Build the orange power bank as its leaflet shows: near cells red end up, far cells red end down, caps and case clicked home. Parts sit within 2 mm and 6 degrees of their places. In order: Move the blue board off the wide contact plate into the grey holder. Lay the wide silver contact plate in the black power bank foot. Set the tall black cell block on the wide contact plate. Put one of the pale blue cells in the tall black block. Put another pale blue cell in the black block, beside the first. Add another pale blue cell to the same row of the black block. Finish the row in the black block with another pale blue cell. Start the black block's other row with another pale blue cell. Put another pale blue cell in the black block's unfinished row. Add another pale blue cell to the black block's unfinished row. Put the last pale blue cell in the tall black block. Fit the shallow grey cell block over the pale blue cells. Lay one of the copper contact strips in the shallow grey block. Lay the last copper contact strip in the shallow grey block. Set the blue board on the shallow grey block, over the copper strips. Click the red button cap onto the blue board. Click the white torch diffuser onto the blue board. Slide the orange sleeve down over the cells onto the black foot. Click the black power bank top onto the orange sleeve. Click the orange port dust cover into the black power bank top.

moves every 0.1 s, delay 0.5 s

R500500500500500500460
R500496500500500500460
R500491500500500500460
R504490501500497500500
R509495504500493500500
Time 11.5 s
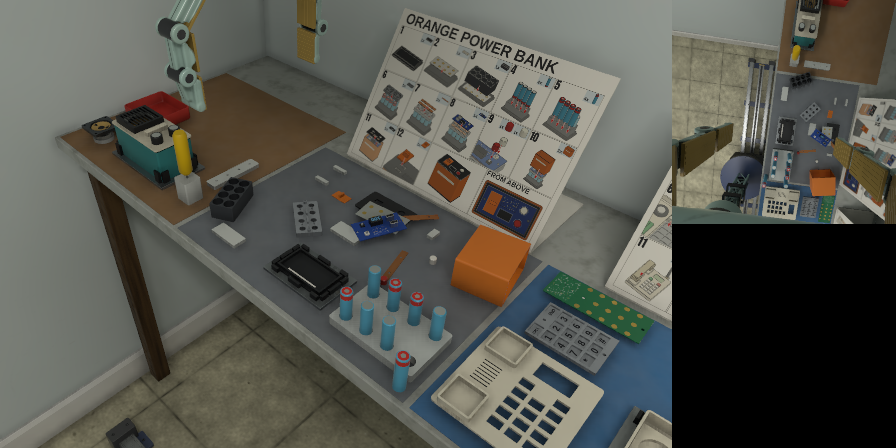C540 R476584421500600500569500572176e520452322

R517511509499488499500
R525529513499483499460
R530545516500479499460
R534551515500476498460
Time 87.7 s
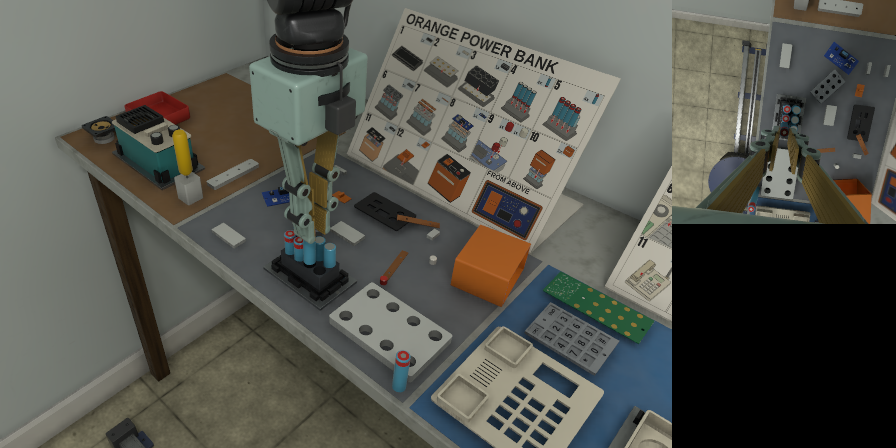C540 R494630407500600500569500572017e522459332

R500511500
R500512500
R500510500
R500505500
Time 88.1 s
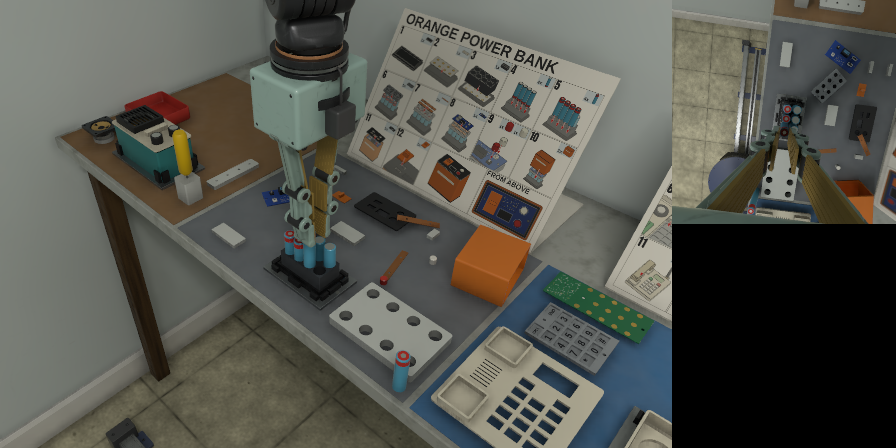C540 R494631407500600500569500572017e522459333

hold
hold
R500500500500500500510
R500500500500500500509
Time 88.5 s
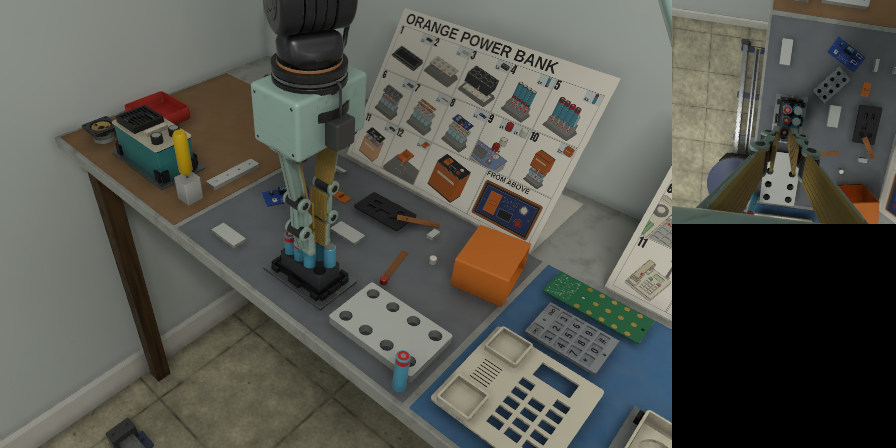C540 R494636407500600500569500572017e521462335

hold
hold
hold
hold
hold
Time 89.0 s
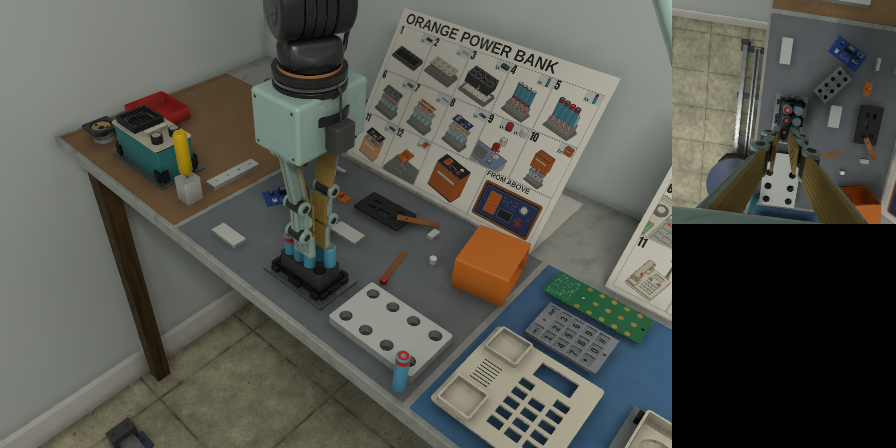C540 R494637407500600500569500572017e521462335

hold
R501497499
R503494496
R509492487
R515492477
R524495463
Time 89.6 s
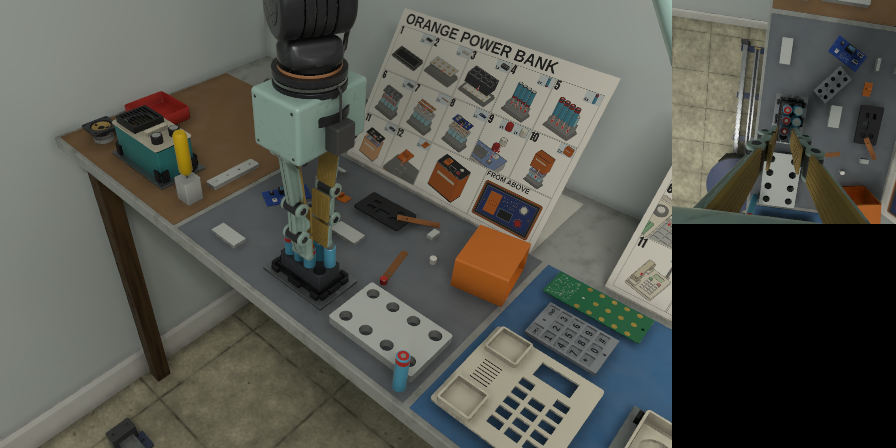C540 R494636407500600500569500572026e521462335

R530498454
R534501448
R535501447
R535501447
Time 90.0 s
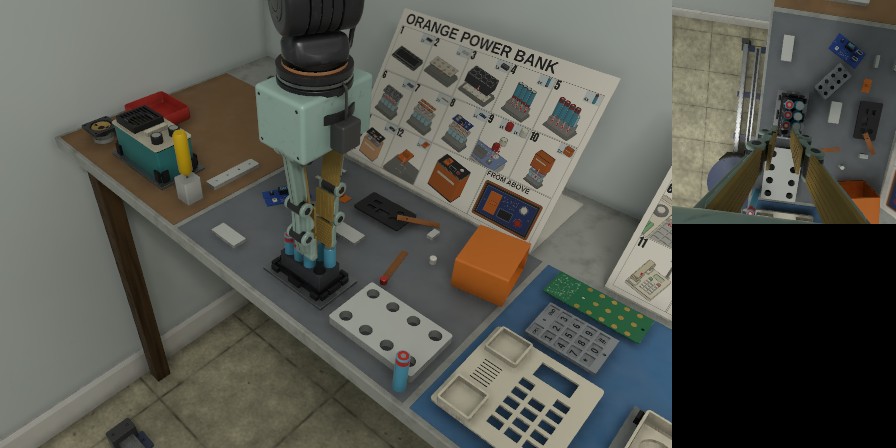C540 R496634404500600500569500572026e522460333

R534502449
R530503456
R523504465
R514504478
